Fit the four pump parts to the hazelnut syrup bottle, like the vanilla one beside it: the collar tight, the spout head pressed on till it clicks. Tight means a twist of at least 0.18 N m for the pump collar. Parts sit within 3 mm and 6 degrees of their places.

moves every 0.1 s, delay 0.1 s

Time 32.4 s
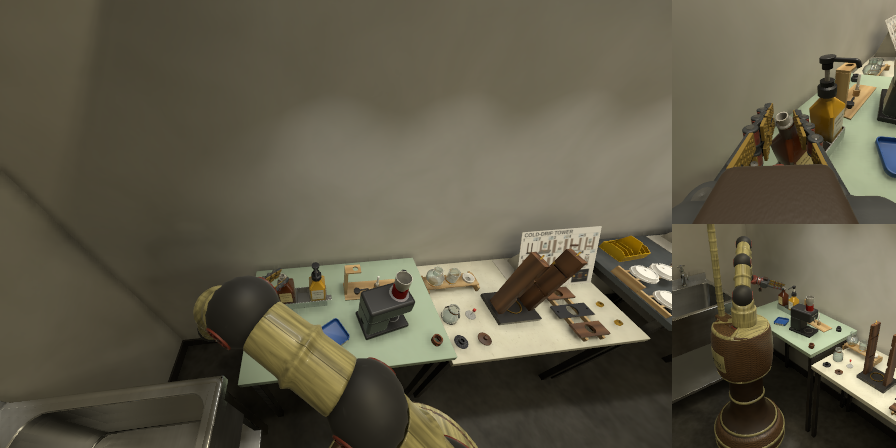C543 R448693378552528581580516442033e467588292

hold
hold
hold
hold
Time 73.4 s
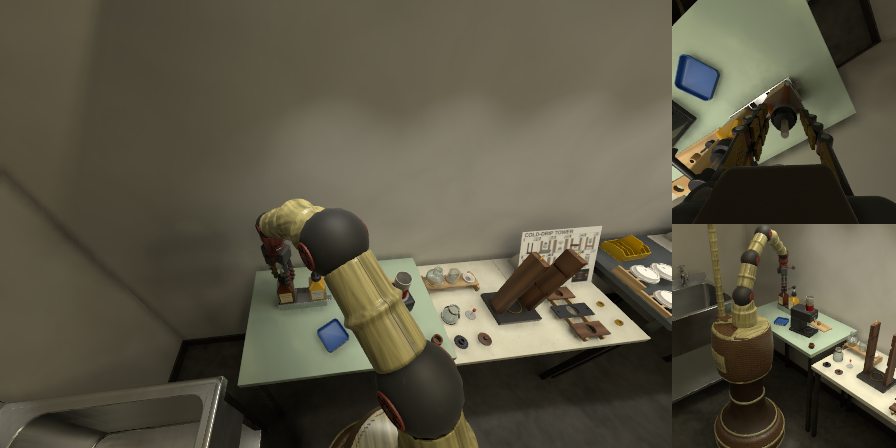C543 R449694380500600500408500540050e502567309

hold
hold
hold
hold
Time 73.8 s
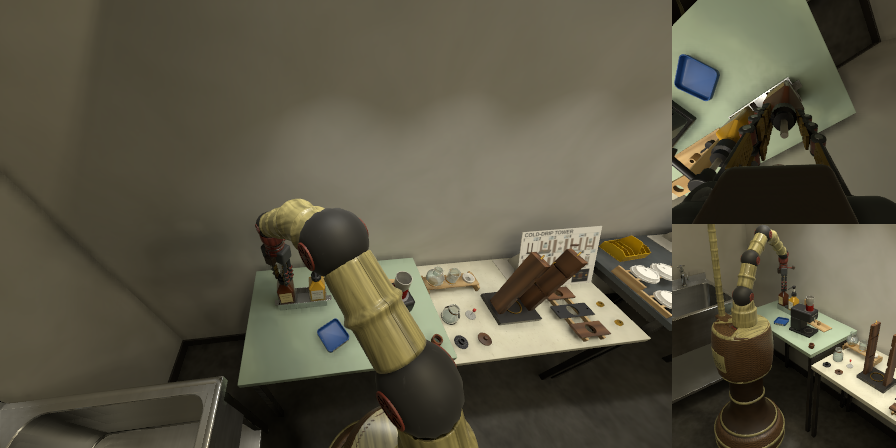C543 R449694380500600500408500540039e502567309

R502498498501504500500
R502498498500523500500
R501498499500544500500
R501498499500556500500
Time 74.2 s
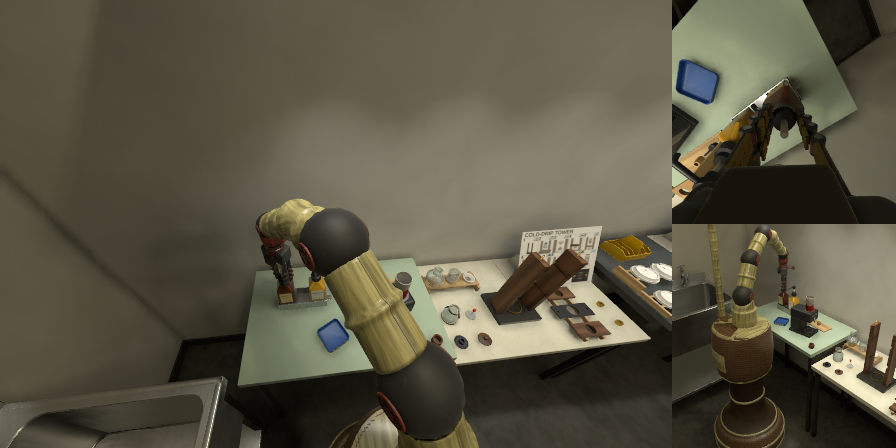C543 R449694380500600500414500550039e502567308

R500498499500558501500
R501498499500559501500
R500498499500559501500
R500498499500559501500
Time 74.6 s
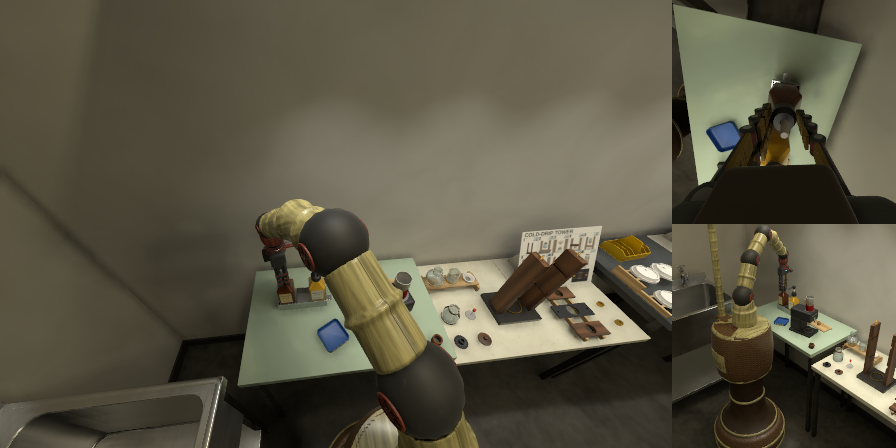C543 R449694380500600500477500597039e502567308

R500498499500559501500
R501498500500559501500
R501498500501559501500
R501498500501559501500
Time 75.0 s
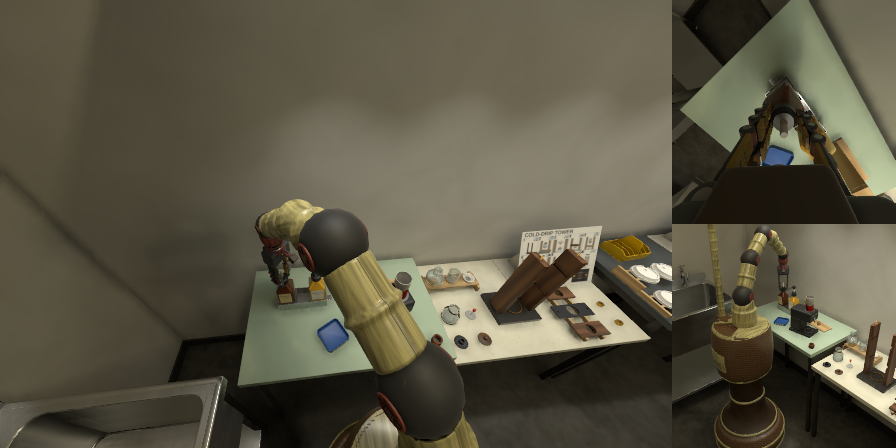C543 R449694380500600500556500583039e502567309

R501498499501558501500
R501498499500558501500
R501498499500559501500
R502498499500559501500
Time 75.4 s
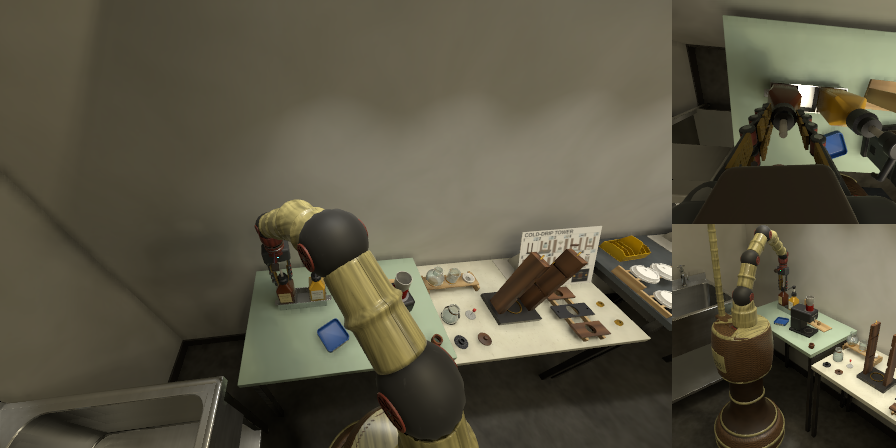C543 R449694380500600500599500515039e502567309

R502498499501559501500
R502499499501559501500
R501499499501559501500
R501499499501559501500
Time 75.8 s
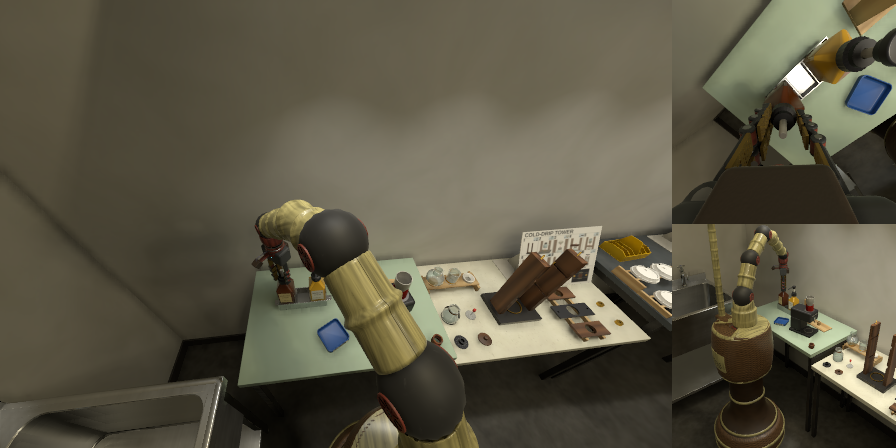C543 R449695380501600500577499436039e502567309

R501499499501558501500
R501498499501552501500
R502498499501545501500
R502498499501535501500
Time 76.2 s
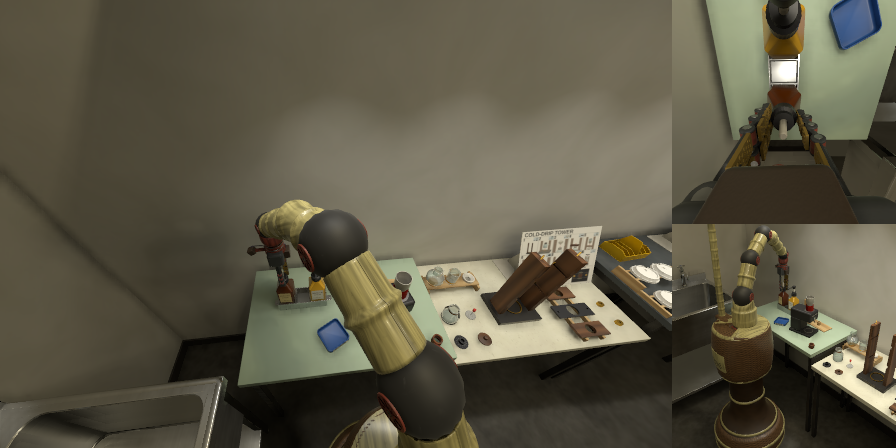C543 R449695380501600499508499400039e502568309

R502498499501525501500
R501498499501513500500
R501498499501505500500
hold
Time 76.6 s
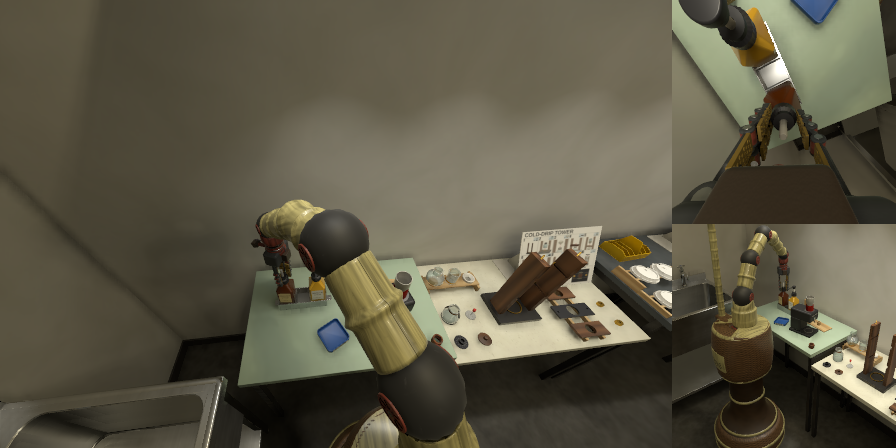C543 R449695380500600499471499404039e502568309

R502498499501501500500
hold
hold
R502498499501506500500
R502498499501511500500
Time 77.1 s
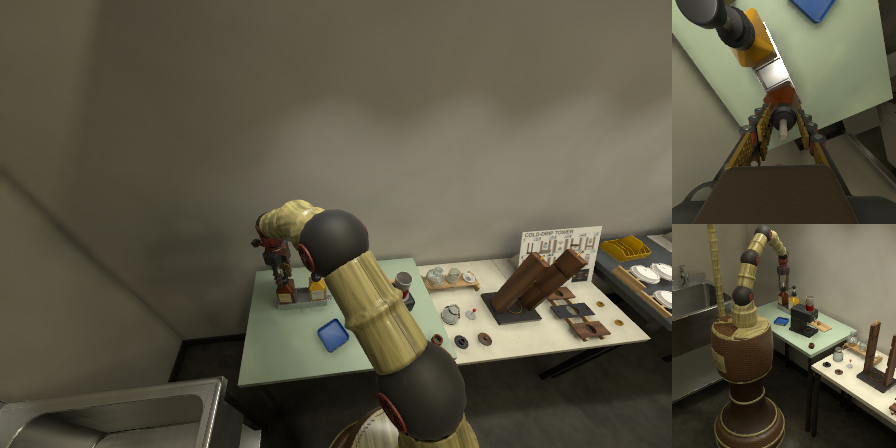C543 R449695380500600499470499405039e502568309

R502498499501509500500
R502498499501505500500
hold
hold
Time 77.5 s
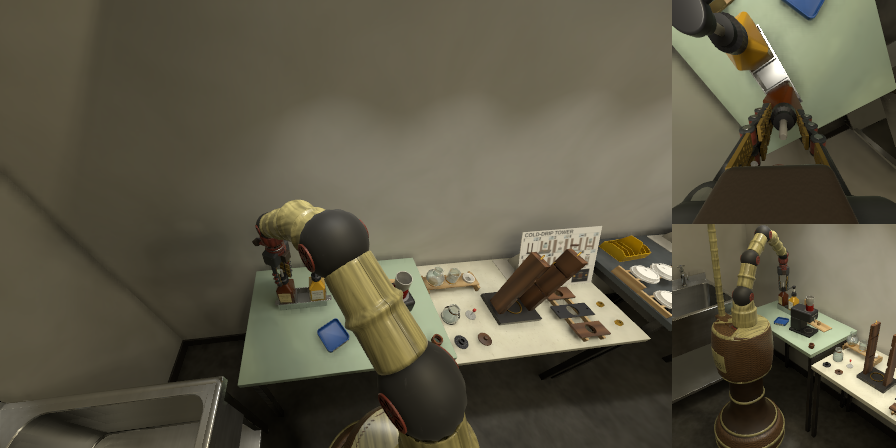C543 R449695380500600500462500407039e502567309

R502498499501502500521
Re494501506
hold
hold
hold
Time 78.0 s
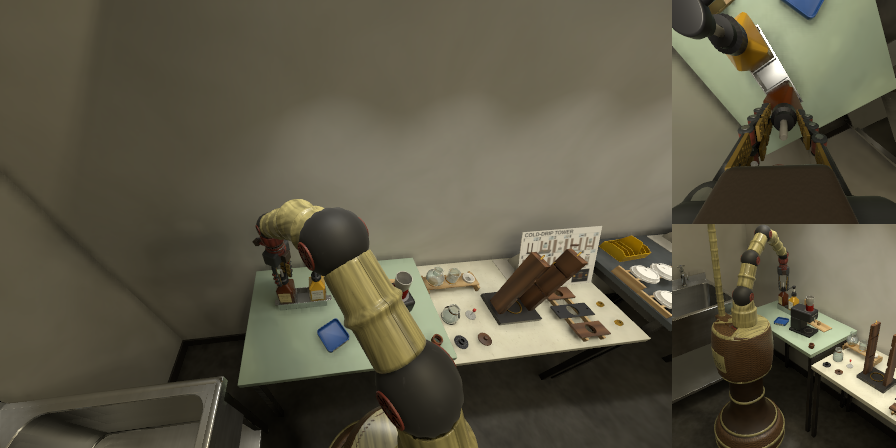C543 R449695380500600500461500408044e502567309

hold
hold
hold
hold
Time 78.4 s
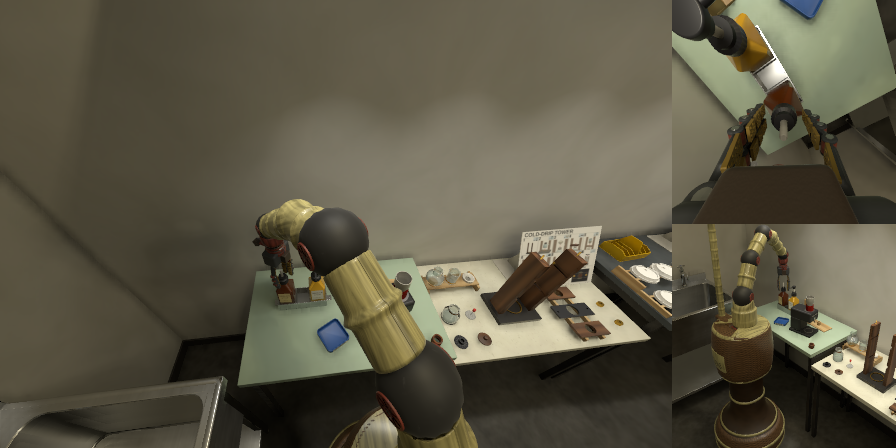C543 R449695380500600500461500408060e502567309

hold
R501498499500477500500
R501498499500454499500
R501498499500442499500
R501498499500442500500
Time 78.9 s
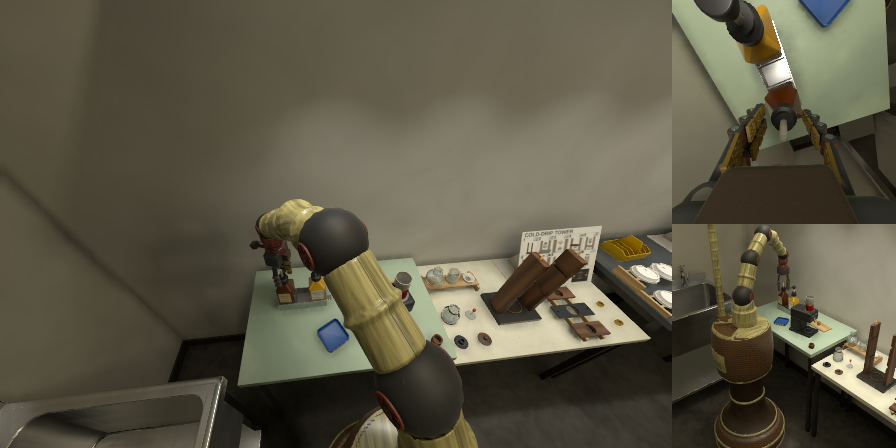C543 R449695380500600500490500400060e501567309

R502498499500442500500
R502498499500442500500
R501498499500442499500
R501498499500442499500
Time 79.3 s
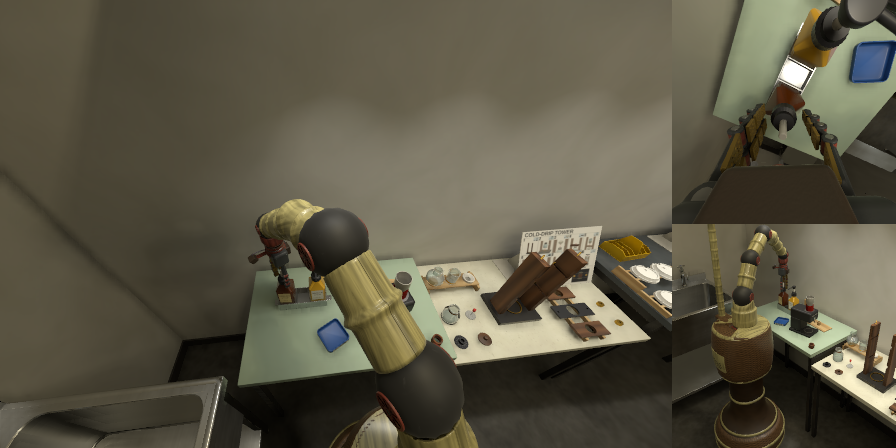C543 R449695380500600500558500419060e502567309

R501498499500442500500
R502498499500442500500
R502498499500442500500
R501497499500446499500
